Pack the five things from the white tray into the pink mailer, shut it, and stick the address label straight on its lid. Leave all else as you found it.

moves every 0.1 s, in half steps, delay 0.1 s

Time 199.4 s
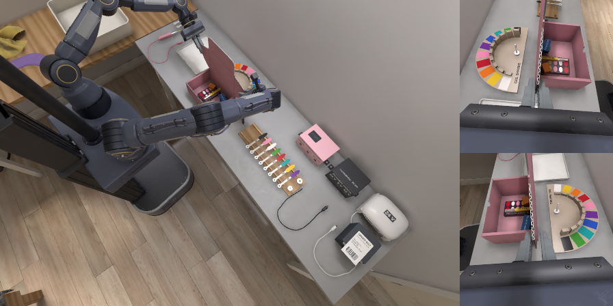C570 R513726409454567558578500562014e483652334 L465726470546567441421500438004e371660472

R498498499500500500497
hold
R498498499501500498497
hold
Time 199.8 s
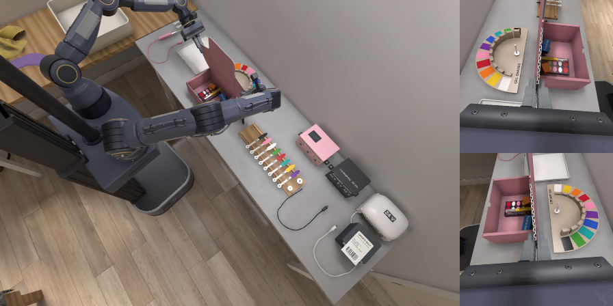C570 R513726409453567558578500562003e483652334 L465726470546567441421500438002e371661472

L496498500500500500506
R498498499500502500506 L496498500500498500500
R495498497500510500500 L493498496500490500500
R490498494500520500500 L491498492500480500500e471480511
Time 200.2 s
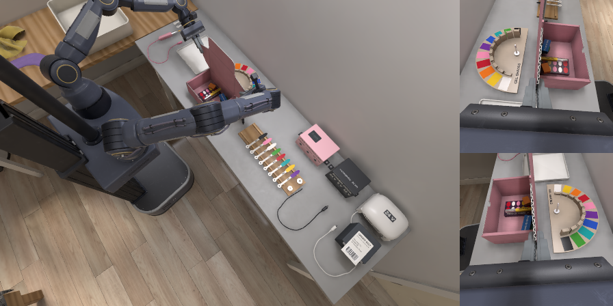C570 R513726409454567558578500562002e483651334 L465726470546567441422500438002e371660473

R483498493500530500500 L488498488500470500500e457466510
R482498492500536500500 L487498486500464500500e455458506
R481498493500538500500 L487498483500460500500e458456501
R480498495500538500500 L487498483500462500500
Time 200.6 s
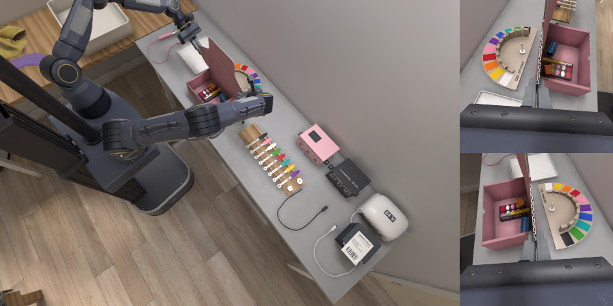C570 R511726408466567566589500545002e479644327 L463726468557567452435500424003e362653474

R479498497500538500500 L489500482500462500500
R479498497500538500500 L491498483500462500500
R478498499500540500500 L492498482500460500500
R479498500500538500500e483478474 L493498480499462502500
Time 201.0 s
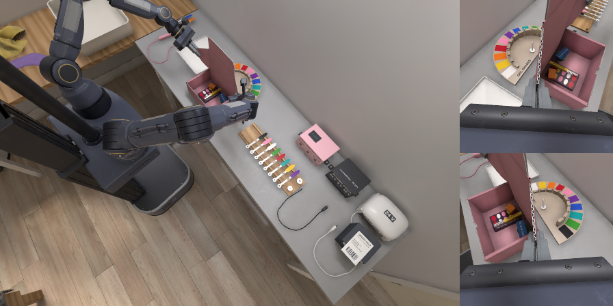C570 R507726406489567574599500515003e473634318 L461726465569567472463500407003e355642472

R480498502500538500500e486486476 L496498479499462502500
R480498502500538500500e491492476 L498500480500462500500
R479498504500538500500 L499500478500462500500
R479498504500538500500 L500498479500462500500
